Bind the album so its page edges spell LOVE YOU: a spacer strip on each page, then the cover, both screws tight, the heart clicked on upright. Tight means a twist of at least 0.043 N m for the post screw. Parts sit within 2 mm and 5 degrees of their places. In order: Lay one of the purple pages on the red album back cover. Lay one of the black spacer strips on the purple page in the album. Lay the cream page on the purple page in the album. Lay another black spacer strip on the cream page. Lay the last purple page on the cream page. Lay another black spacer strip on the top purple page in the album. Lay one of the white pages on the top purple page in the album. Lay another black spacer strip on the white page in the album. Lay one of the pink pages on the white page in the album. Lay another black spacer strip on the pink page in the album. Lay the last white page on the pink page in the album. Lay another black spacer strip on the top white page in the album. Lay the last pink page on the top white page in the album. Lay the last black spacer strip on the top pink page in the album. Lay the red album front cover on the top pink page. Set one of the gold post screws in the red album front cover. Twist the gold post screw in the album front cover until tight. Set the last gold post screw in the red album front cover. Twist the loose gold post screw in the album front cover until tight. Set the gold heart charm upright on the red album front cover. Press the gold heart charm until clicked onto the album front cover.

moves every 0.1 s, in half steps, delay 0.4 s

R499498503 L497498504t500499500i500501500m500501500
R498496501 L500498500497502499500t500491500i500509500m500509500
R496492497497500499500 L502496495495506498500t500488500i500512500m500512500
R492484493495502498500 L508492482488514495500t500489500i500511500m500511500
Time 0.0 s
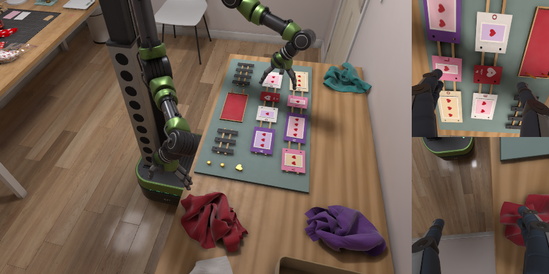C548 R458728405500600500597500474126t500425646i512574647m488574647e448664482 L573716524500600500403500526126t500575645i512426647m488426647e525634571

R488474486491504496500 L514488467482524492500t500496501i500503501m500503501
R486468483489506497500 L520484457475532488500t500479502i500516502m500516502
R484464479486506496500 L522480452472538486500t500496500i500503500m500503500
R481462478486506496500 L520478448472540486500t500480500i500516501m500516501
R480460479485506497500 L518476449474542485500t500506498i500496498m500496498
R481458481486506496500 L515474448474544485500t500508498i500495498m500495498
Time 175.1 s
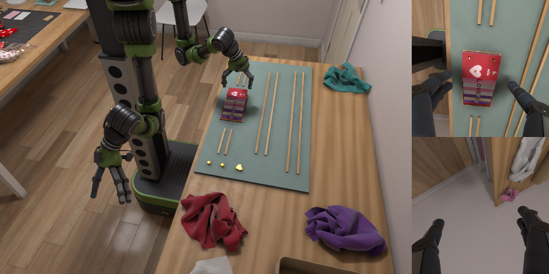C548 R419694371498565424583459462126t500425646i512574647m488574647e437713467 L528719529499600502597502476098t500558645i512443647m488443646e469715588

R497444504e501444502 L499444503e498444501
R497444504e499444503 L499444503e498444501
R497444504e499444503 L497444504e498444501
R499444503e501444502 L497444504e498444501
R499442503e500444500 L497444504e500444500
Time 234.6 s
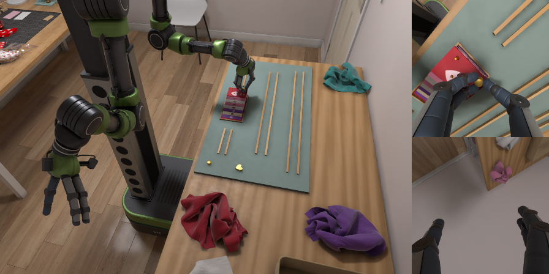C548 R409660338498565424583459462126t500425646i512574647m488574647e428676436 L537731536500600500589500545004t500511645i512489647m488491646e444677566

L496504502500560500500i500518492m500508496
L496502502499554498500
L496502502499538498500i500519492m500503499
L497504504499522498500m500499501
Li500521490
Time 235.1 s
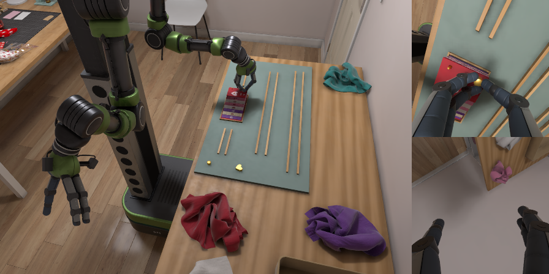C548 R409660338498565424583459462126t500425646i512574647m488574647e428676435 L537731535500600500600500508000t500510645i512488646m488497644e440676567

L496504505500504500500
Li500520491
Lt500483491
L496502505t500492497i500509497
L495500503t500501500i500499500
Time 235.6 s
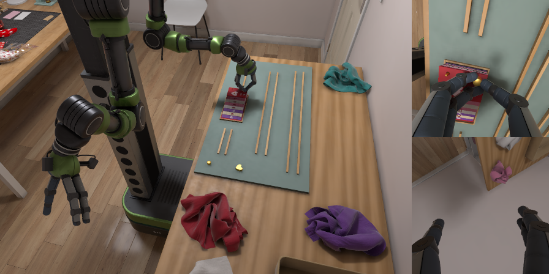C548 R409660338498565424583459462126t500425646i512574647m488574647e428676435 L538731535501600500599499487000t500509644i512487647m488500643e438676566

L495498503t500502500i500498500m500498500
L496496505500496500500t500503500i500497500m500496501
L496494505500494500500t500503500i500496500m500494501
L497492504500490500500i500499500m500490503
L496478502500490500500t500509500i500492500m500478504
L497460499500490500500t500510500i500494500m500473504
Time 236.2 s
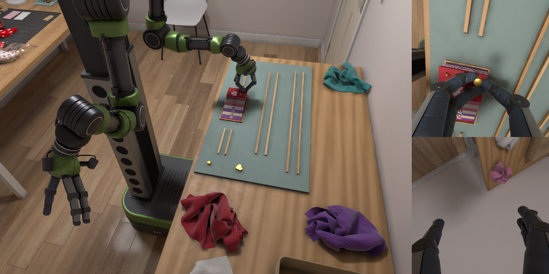C548 R410660338498565424583459462126t500425646i512574647m488574647e428676435 L537731535500600500599500487001t500511645i512485647m488501642e438676567

L489444479500490500500
L476438449500490500500t500505500i500499500m500493501
L459450413500490500500m500501501
L448468387500488500500
L442484372500488500500
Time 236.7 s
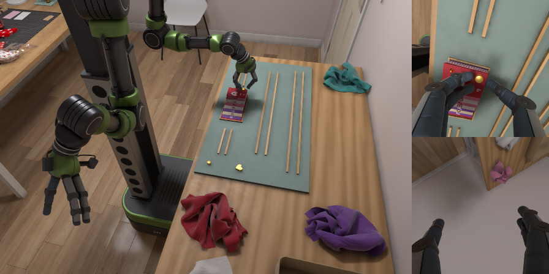C548 R409660338498565424583459462126t500425646i512574647m488574647e428676435 L537727535500600500600500493026t500521645i512478647m488479646e438676567

L440494367498486501500m500501500
L439498365498486501500
L439498365498486501500
L439498365498486501500
L438498363499486503500
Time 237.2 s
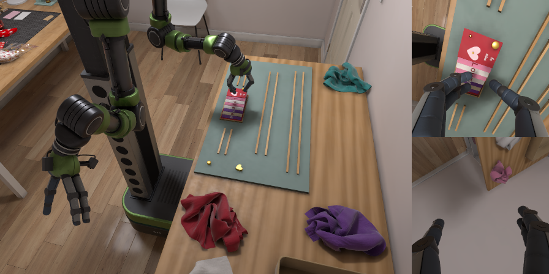C548 R409660338498565424583459462126t500425646i512574647m488574647e428676435 L529719516501600501600499501030t500524645i512477647m488477647e443676570

L438498363499484503500
L438498363499484503500
L439498365498484501500
L439498365498486501500
L437500366498486501500
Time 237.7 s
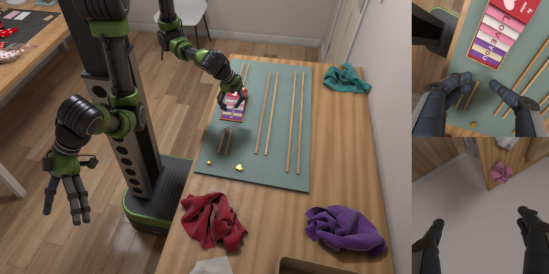C548 R410660338498565424583459462126t500425646i512574647m488574647e428676435 L517719489500600501599500511030t500524645i512477647m488477647e455677562

L437500366498486501500
L439510370500486500500
L441520373500488500500
L450540391500488500500
L460556415498488501500
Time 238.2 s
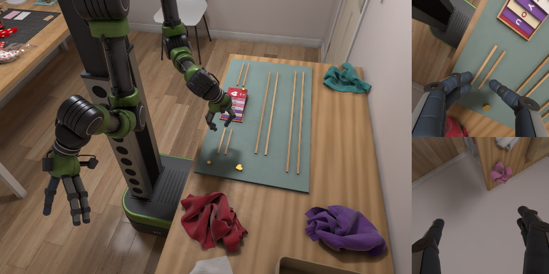C548 R410660338498565424583459462126t500425646i512574647m488574647e428676436 L504719461500600500598500521030t500524645i512477647m488477647e462675541

L472560447498490501500
L483556473498490501500
L493538490
L496520497
hold
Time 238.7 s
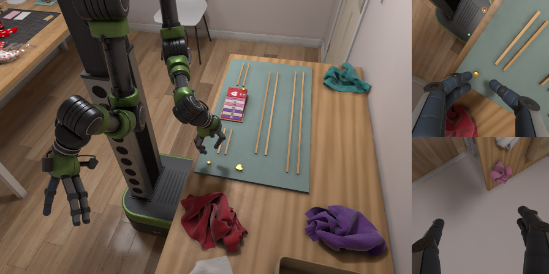C548 R409660338498565424583459462126t500425646i512574647m488574647e428676436 L494726438500600501595500530030t500524645i512477647m488477647e463668519

hold
hold
L501512502
L504524503497498499500
L505534504
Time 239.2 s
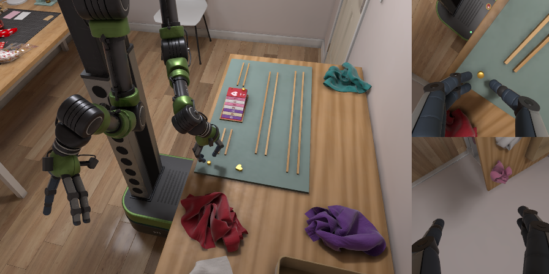C548 R410660338498565424583459462126t500425646i512574647m488574647e428676436 L493733436500600500594500533030t500524645i512477647m488477647e463665514

L505538504
L502536504
L501530502
L499522503
L499516503
hold
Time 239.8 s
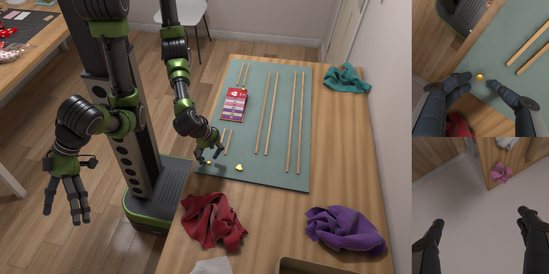C548 R410660338498565424583459462126t500425646i512574647m488574647e428676436 L494737436500600500594500534030t500524645i512477647m488477647e463665514

hold
hold
Lt500497500i500504500m500504500
Lt500496500i500505500m500505500
Lm500505500
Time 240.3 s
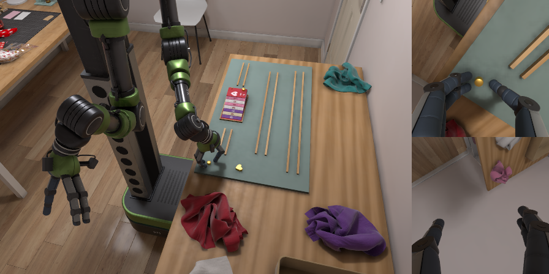C548 R409660338498565424583459462126t500425646i512574647m488574647e428676436 L494741436500600499594500534030t500524645i512477647m488477647e464664512

Lt500496500i500505500m500505500
Lt500496500i500505500m500505500
Lt500496500i500505500m500505500
Lt500496500i500505500m500505500
Lt500496500i500505500m500505500
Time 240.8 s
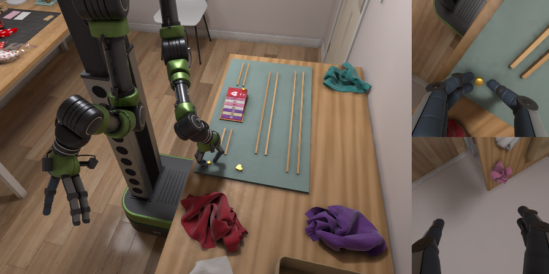C548 R409660338498565424583459462126t500425646i512574647m488574647e428676436 L494741435500600499594500534024t500521645i512481647m488481647e464664512

Lt500496500i500505500m500505500
Lt500496500i500505500m500505500
Lt500496500i500505500m500505500
Lt500501500i500501500m500505500
Lt500499500m500503500
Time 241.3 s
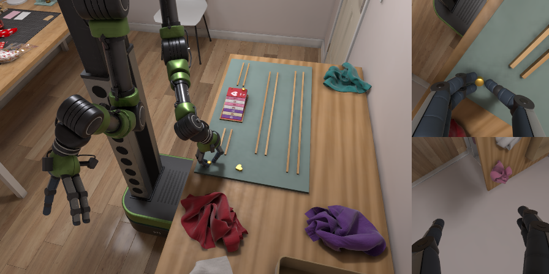C548 R409660338498565424583459462126t500425646i512574647m488574647e428676436 L494741435500600499594500534012t500516645i512487647m488487647e464664512

Lt500496499i500504499m500502499
Lt500492497i500506498m500504498
Lt500489496i500508497m500506497
Lt500490496
Lm500506497
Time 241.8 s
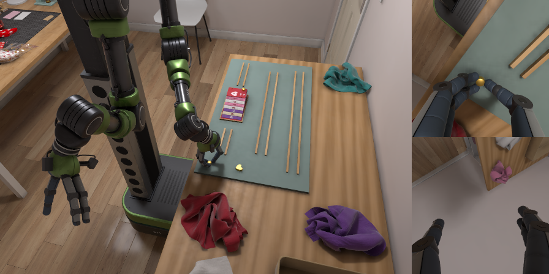C548 R409660338498565424583459462126t500425646i512574647m488574647e428676436 L494741435500600499594500534008t500515645i512489647m488492647e464664512

hold
hold
L498484505500494500500
L499458507500490500500
L504422516500484500500
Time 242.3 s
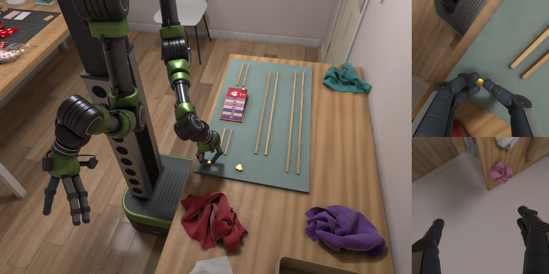C548 R409660338498565424583459462126t500425646i512574647m488574647e428676436 L494742435500600499594500534005t500513645i512490646m488493646e464664512

L508398532500480500500
L518400565500478500500
L528418596500476500500t500492497i500509496m500505498
L537450623502474499500
L543474638502474499500
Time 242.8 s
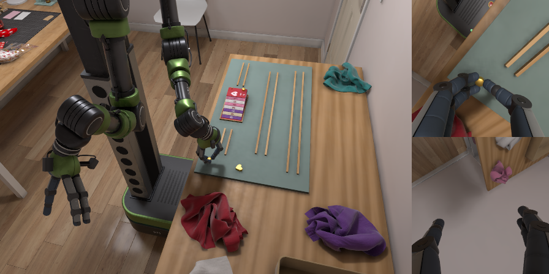C548 R410660338498565424583459462126t500425646i512574647m488574647e428676436 L495735436500600499592500539005t500513645i512489647m488493646e464665514

L545492646502472499500
L545498648500472500500
L545500646501470502500
L545500646501470502500
L545500646502470499500
